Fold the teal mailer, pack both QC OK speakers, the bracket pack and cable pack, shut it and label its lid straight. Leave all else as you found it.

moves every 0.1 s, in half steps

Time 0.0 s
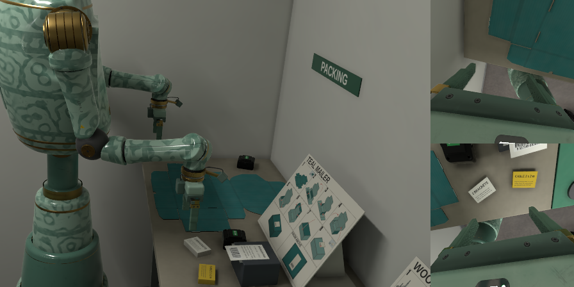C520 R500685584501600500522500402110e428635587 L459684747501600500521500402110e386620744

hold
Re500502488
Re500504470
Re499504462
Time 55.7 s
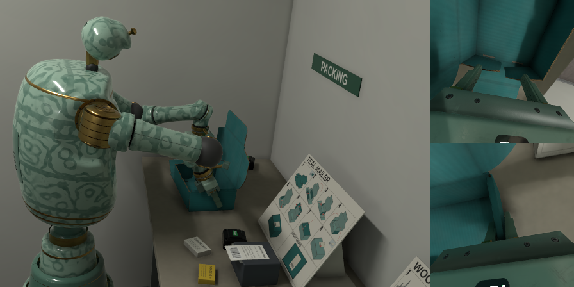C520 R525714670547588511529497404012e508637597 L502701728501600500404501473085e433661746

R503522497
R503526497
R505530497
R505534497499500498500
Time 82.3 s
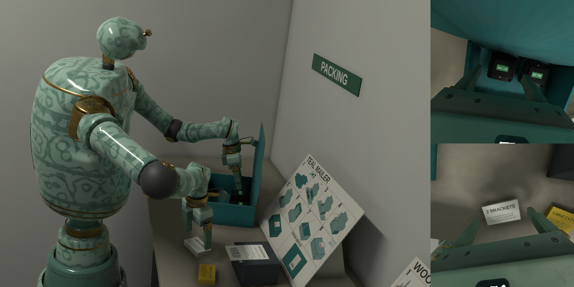C520 R509713599511599508555500417103e480633530 L543697686531595498495500400083e477669735

R502542502500500500497 L500416528497506488500
R500520502500500500496 L512436551497510482497
L521458571494514474500
R500500500500500500497 L528470582494514470497
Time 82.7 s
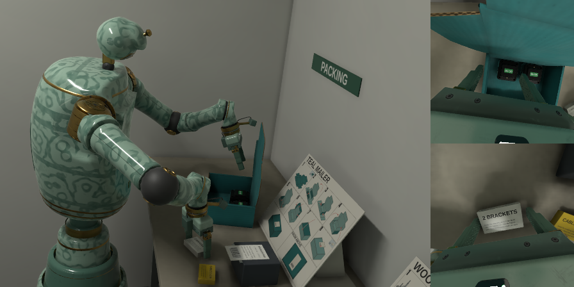C520 R509719600511599508555500416099e480637532 L545683696543590492487497401079e473666745

L530472586494514468500e440510553
R500498500500500500497 L531474588494516468497e437508549
L529474588494516468500e439502547
R498498500500500500497 L528474586494516468497e445498540
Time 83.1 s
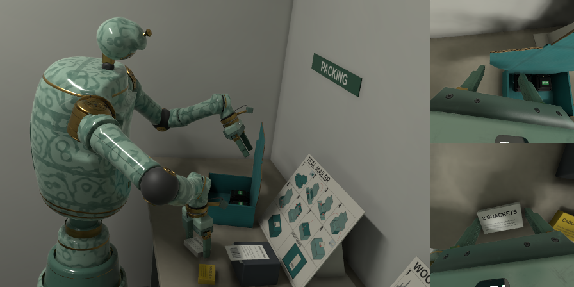C520 R509719600511599508555500417093e480637532 L552677715561577482475496403073e460667756

L530474586494516468500e450498532
R500500500500500500497 L530474586496514468497e458500525
R500500500 L528474580496514470500e467500518
R500500498500500498497 L518484551497508480500
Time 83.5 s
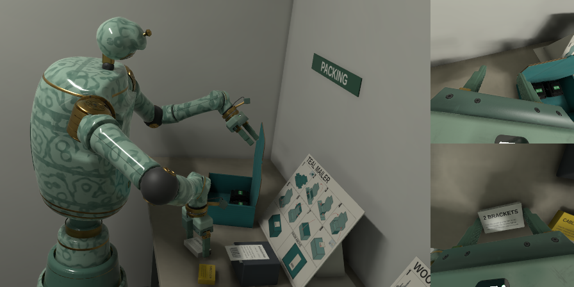C520 R509719600511599508555501417087e480637532 L558672733574561471464499407067e452666762

hold
R498500500500500500497
L498498496
hold
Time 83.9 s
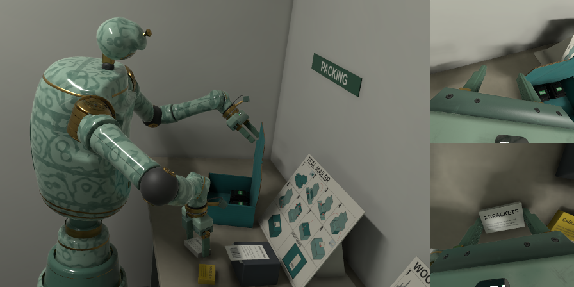C520 R509719600512599508555500416083e480637532 L559671735575558470463499407067e451666762

R500496500
R500474500
R500448500
R498428500
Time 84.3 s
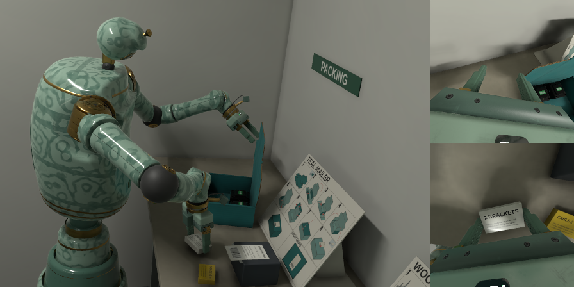C520 R509713600512599508555500417083e480634531 L559671735575558470463500407067e451666762

R496416498
R496412498e497444486
R496416498
R498448498
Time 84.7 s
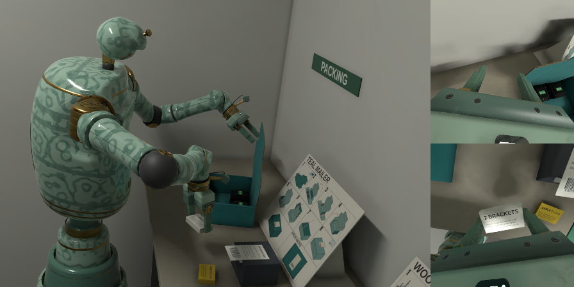C520 R508695599512599508555500417083e479623528 L559671735575558470463500407067e451666762

R498482500
hold
R500498500
R500498506500502500500
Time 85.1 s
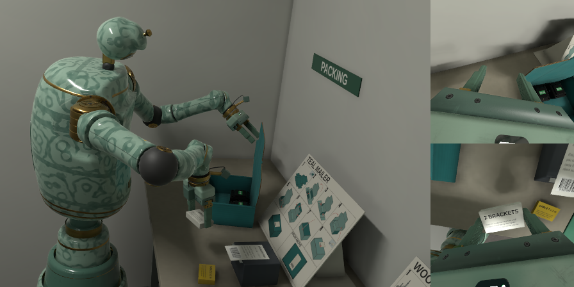C520 R508693599512599508555500417083e479622528 L559671735575558470463499407067e451666762

R511498541500510500500
R520498579500518500500
R525498598500522500500
R525498598500524500500
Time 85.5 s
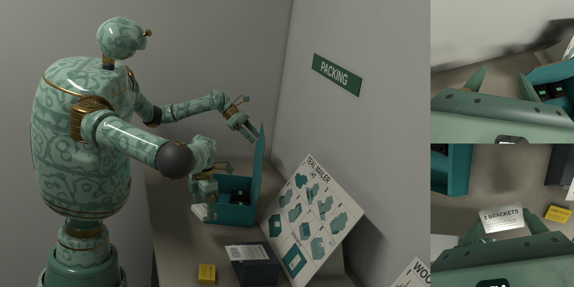C520 R512693613512599506545500411083e490622540 L559671735575558470463500407067e451666762

R523496599500524500500 L498498500
R523496597500522500500
R525498598500522500500
R525498598500524500500
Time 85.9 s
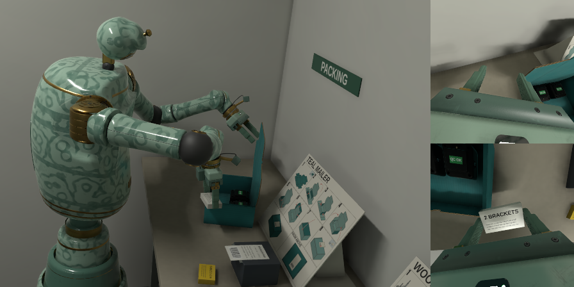C520 R517693635513599503529499404083e501621563 L559671735575558470463500407067e451666762

R525496598500524500500
R525496596502522498500
R525498596502522498500
R525498598500524498500
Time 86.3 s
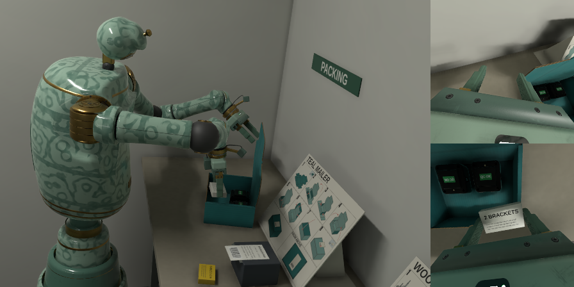C520 R523693656513599501512499401083e504621585 L559671735575558470463500407067e451666762

R525504598500524500500
R523516591502522500500
R512548557502514498500
R504580524
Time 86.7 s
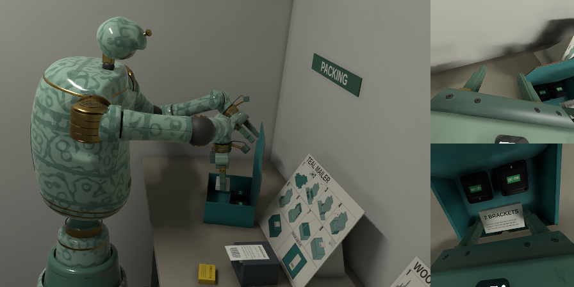C520 R527698674513599499497499400083e500626606 L559671735575558470463499407067e451666762

R498596504
R496592498
R498566496
R500538498500500498512
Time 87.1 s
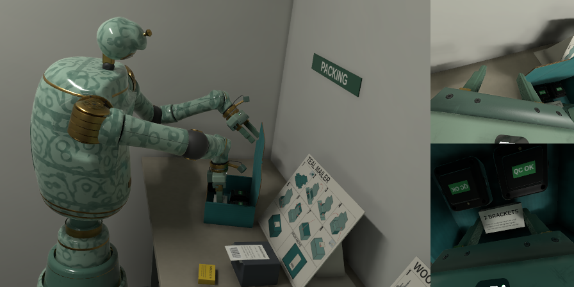C520 R526716675513599499496500400083e497638610 L559671735575558470463499407067e451666762

R500516496
hold
R500500498
hold
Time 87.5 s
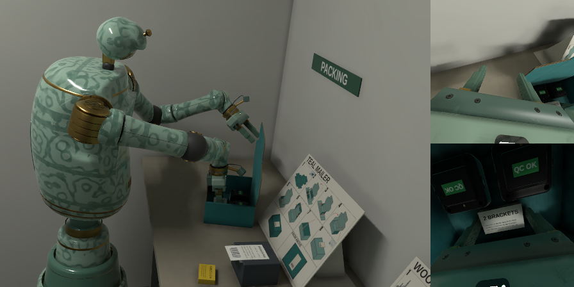C520 R527718675514599499496500400095e497639610 L559671735575558470463500407067e451666762

hold
R496456500
R494412500
R494394496
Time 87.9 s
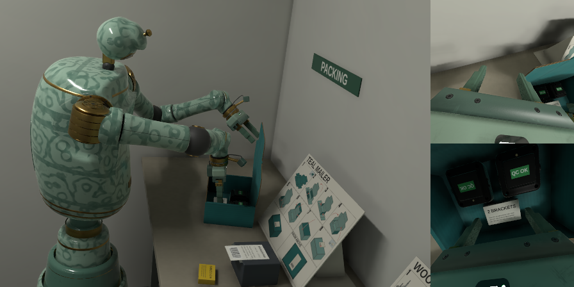C520 R526706675514599499496500400095e499633608 L559671735575558470463499407067e451666762

R493400490500500502497e516430477
R493424460
R491452426
R489478405
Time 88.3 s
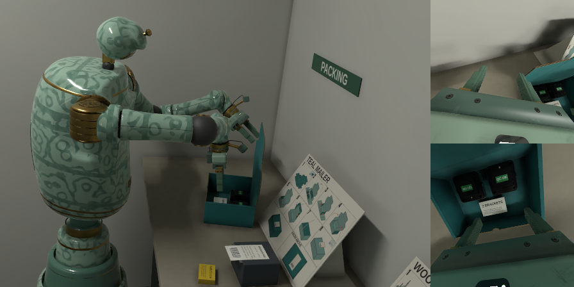C520 R524692664514599500496500400092e503621597 L559671735575558470463499407067e451666762

R488494397500498500500
R488502397
R490502394
R490500394
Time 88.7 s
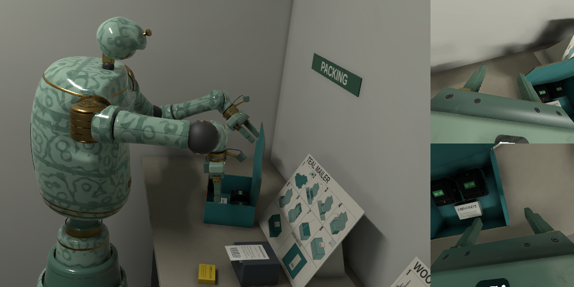C520 R522693642515599500497501400092e503618575 L559671735575558470463499407067e451666762

R488502397498500502500
R488502397
R490502394
R490502394498498500500
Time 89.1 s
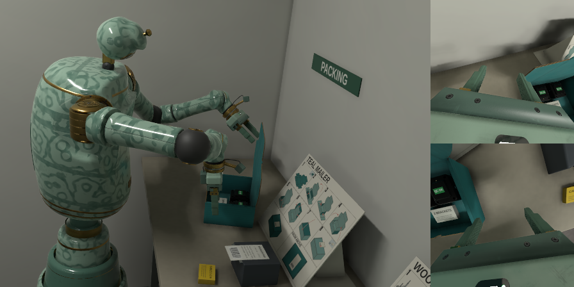C520 R520693620514599500498500400092e498618554 L559671735575558470463499407067e451666762

R490502396
R490502396
R490502396500500500500
R490502396
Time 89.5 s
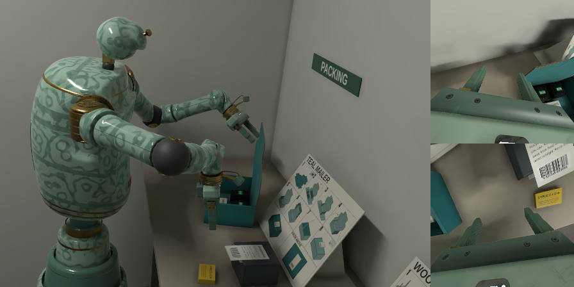C520 R519694597514599500499500400092e486618535 L559671735575558470463499407067e451666762

R490502398
R490502398
R490502398498498500500
R490502398
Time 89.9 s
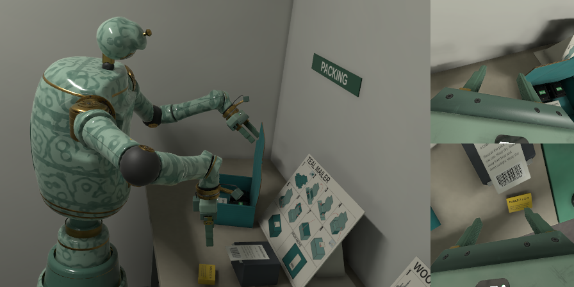C520 R517694575514599500500500400092e470619520 L559671735575558470463499407067e451666762

R491502404
R494500442
R497500480
hold
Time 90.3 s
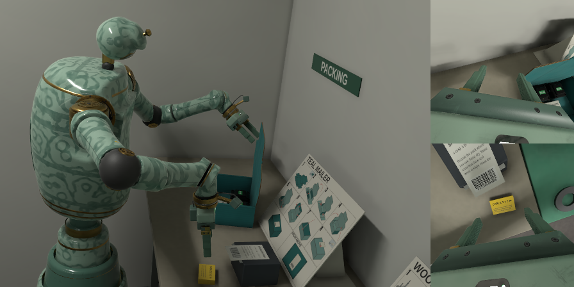C520 R515695564514599500500500400092e459620514 L559671735575558470463499407067e451666762

hold
R502540498500498500505
R506580496
R506594496
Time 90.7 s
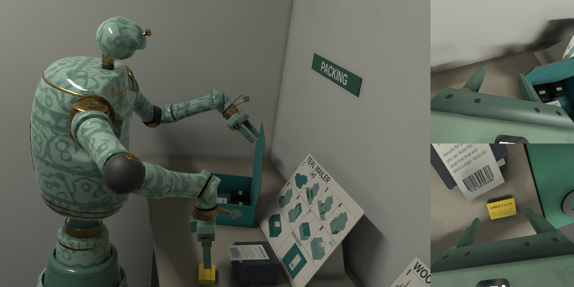C520 R516706564513599500500500400097e461623515 L559671735575558470463500407067e451666762

R506586498500498498500
R504564498
R504540500
R502520500
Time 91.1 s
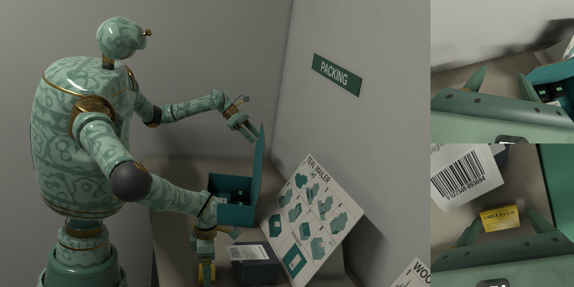C520 R518718564514599500501500400097e465629518 L559671735575558470463500407067e451666762

hold
hold
R498498500500500500497
hold
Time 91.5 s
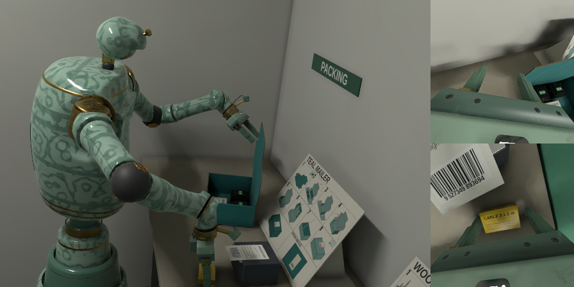C520 R518718564514599500501500400094e465629518 L559671735575558470463500407067e451666762

R500500500500500500497
hold
R498500500500500500497
R498498500
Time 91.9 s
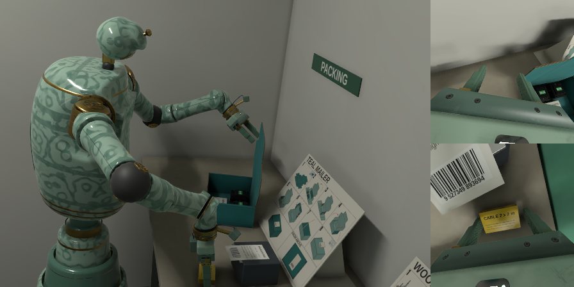C520 R518719564514599500501500400088e465629518 L559671735575558470463500407067e451666762

R500498500500500500497
hold
R500500500500500500497
hold
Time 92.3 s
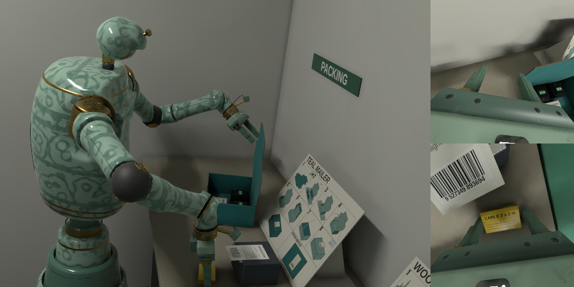C520 R518718564514599500501500400082e465629518 L559671735575558470463500407067e451666762

R498500500500500500497
hold
R498500500500500500497
R500498500
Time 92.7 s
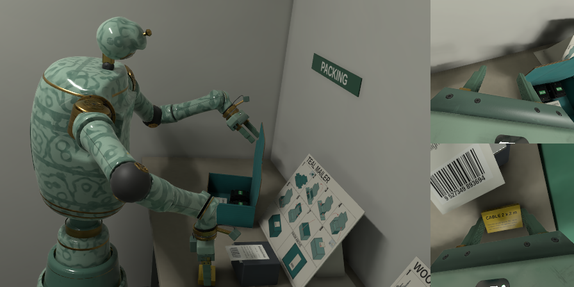C520 R518719564514599500501500400076e465629518 L559671735575558470463500407067e451666762

R500498498500500500497
hold
R500496500
R498474502
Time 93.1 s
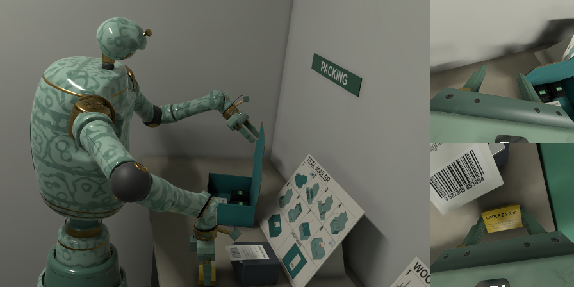C520 R518718564514599500501500400075e465629518 L559671735575558470463500407067e451666762

R498448502e491474491
R498428500e487466489
R496416500
R496412500
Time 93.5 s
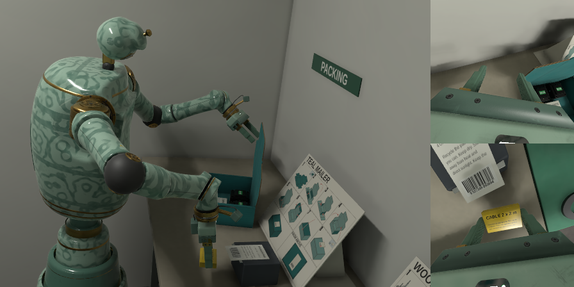C520 R517702564514599500501500400075e461623515 L559671735575558470463500407067e451666762

R496418500
R498450502
R500480502
hold
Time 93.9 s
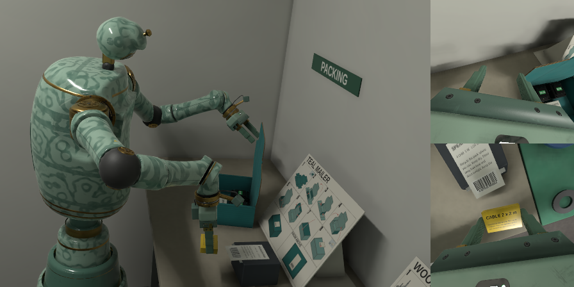C520 R517693564514599500501500400075e459620514 L559671735575558470463499407067e451666762

hold
R503500544
R507500590500502500500
R510498608
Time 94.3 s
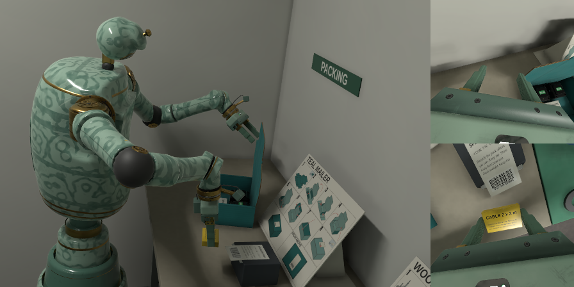C520 R518693576514599500500500400075e466620518 L559671735575558470463500407067e451666762

R510498608e583490560
R508498606
R510498606500502500500
R512498605
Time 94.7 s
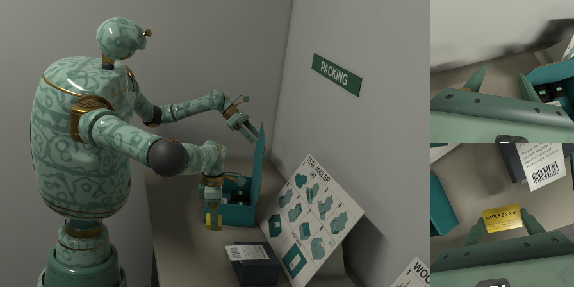C520 R520693599514599499499499400075e484618533 L559671735575558470463500407067e451666762

R510498606
R508498606502500500500
R510498606502502500500
R510498606
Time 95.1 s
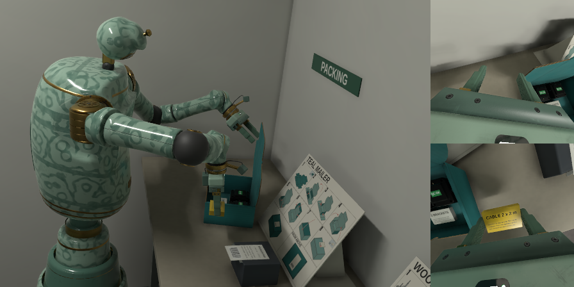C520 R522693622514599499498499400075e497618552 L559671735575558470463500407067e451666762

R510498606
R510498606
R512498605502502500500
R512498603
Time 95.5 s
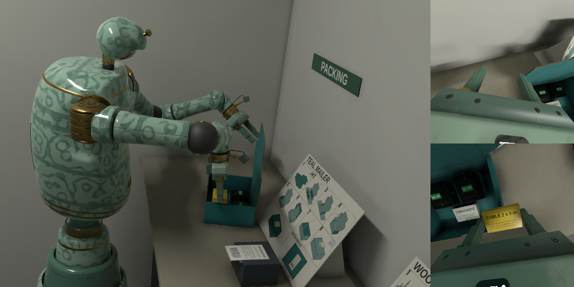C520 R525693646514599499497500400075e503619574 L559671735575558470463500407067e451666762

R512498603
R512498603
R512502601
R509524588
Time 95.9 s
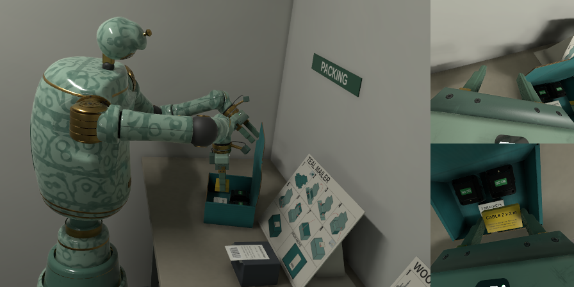C520 R527694668513599499497500400075e503621597 L559671735575558470463500407067e451666762

R505550568500502498500
R501576536
R497588510
R498570496
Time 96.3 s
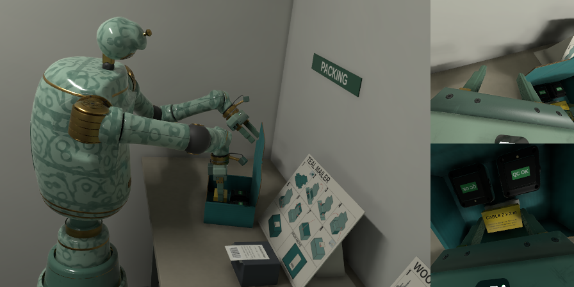C520 R526710675513599499496499400075e499632609 L559671735575558470463500407067e451666762

R500542494502498500512
R502518496
hold
hold
hold
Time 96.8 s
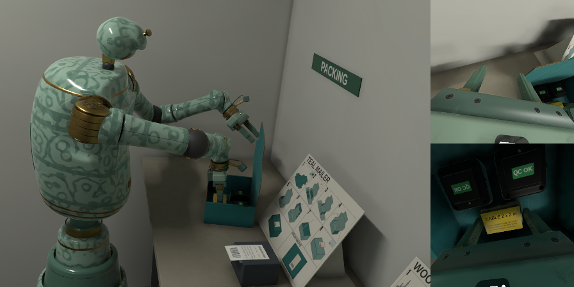C520 R527714675513599500497500400087e498636609 L559671735575558470463500407067e451666762

hold
R496452500500500498500
R494406500
R494388496500500498500
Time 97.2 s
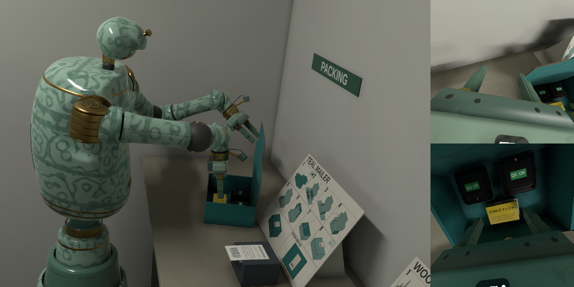C520 R526701675515599500497500400087e500630607 L559671735575558470463499407067e451666762

R497394488500498496481
R509412463501494486500e516432449
R521436434504490476500e516440421
R530460412504488470500e513460399
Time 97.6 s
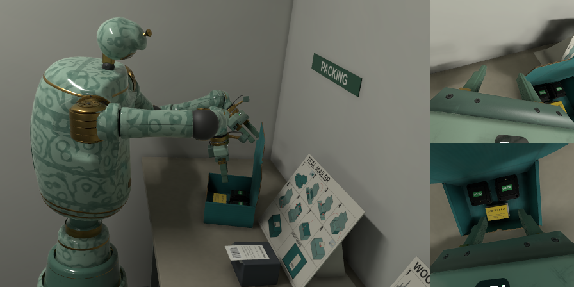C520 R529684665528596503503502400068e503616596 L559671735575558470463499407067e451666762

R535470401503486466500
R537476399505486466500
R537476399505486466500
R534476397503486466500
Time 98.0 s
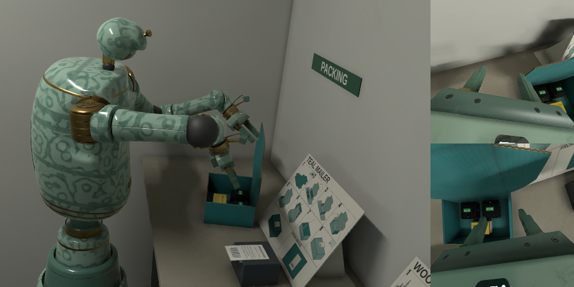C520 R537679643551585511514504401068e502613571 L559671735575558470463499407067e451666762

R537476399503486464500
R537478399505486464500
R537478399505486466500
R537476399503486464500e434518391
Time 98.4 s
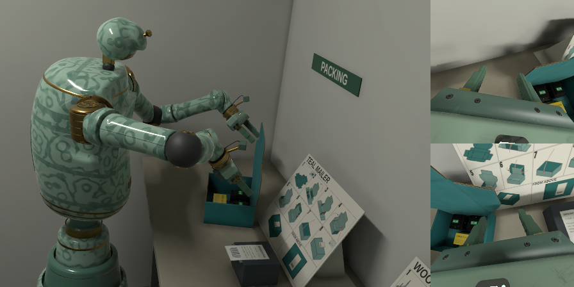C520 R545674621570569521526503403068e493616544 L559671735575558470463499407067e451666762

R535478407503488466500e431516405
R520486442502492478500e454512443
R506494479
hold
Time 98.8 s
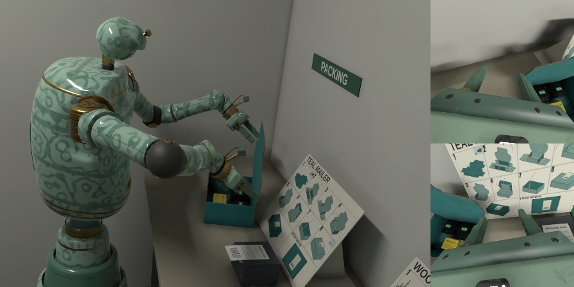C520 R549672611577559525531500405068e483619531 L559671735575558470463499407067e451666762

hold
hold
hold
L500500498
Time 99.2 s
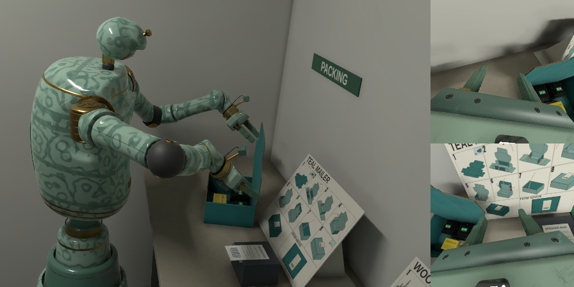C520 R549672611577559525531500405068e483619531 L559671735575558470463500407067e451666762

hold
hold
hold
R544500503 L529500490500502500500
R585500506 L555502482
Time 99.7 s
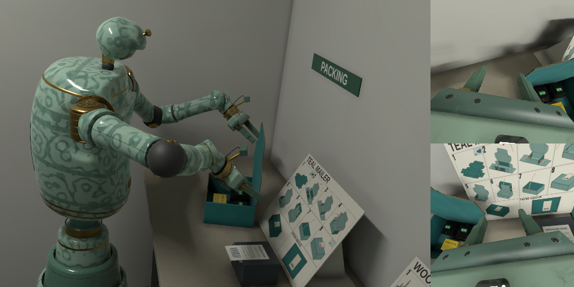C520 R550672611577559525531500405068e484618533 L560671735575558470463500407067e453666760

R582500518 L546504475
R550498528 L516502471
R506494526e516496521 L486496477
R477496518e504496506 L471496486
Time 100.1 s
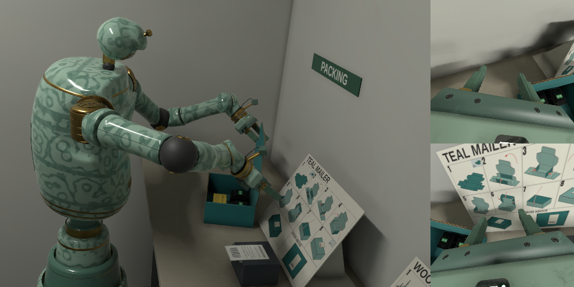C520 R564672616577559525531500405068e490618540 L566672729575558469462500407067e458667757

R469498512e498500496 L467498490
R469498510e498504498 L467498490
R467498512e498502496 L467498488
R465498517e502502504 L465498483498500498503
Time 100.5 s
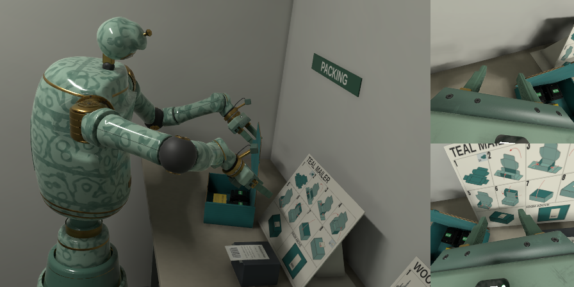C520 R557672618577559524530500405067e489618539 L559672727575559470463500407066e452668759

R460498527e504506506 L460498475498500498503
R455498535e509506513 L455498467498502500500
R461500541e516506523 L459500463
R473500540500498500500e516506523 L469500464498504500500
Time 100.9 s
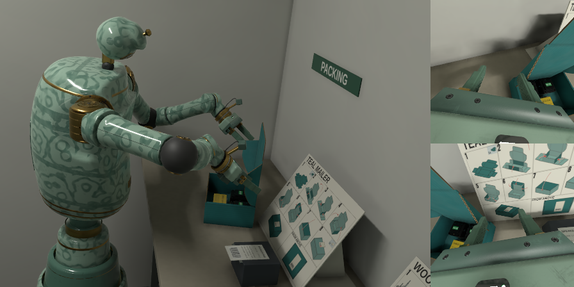C520 R549671624577558525531500405068e491619542 L550671722576558470463500407068e446669761

R486500533500486500500e507500510 L484500471498516500500
R496500524502472500500e493492488 L496500478500528500500
R503498520502464500500 L503498480500536502500
R507496518502462500500 L506498479500536500500
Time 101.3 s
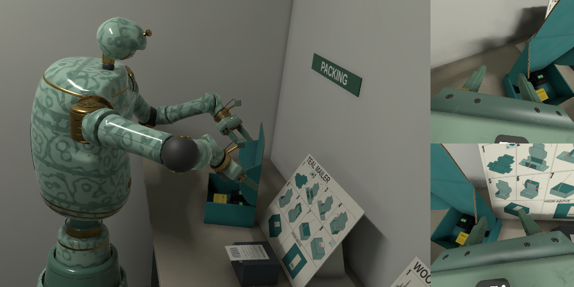C520 R547672630572559538547500412068e491618541 L549672717569558457447500415068e447667762

R507496520502462500500 L509498481498536500500
R507496520502464500500 L507498481498536500500
R507496520502464500500 L507498481500536500500
R507498520502464500500 L506498479500536500500
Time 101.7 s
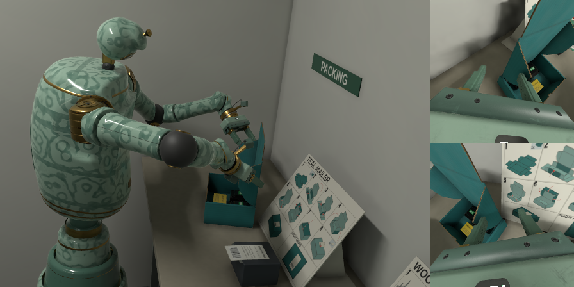C520 R549672634558559556569500428068e490614540 L551672713555558440426499433069e454664762

R508498521502464500500 L506498477498536500500
R508498523502464500500 L506498477498536500500
R508496525502464500500 L506498477500536500500
R510496523502466500500 L506498477500534500500
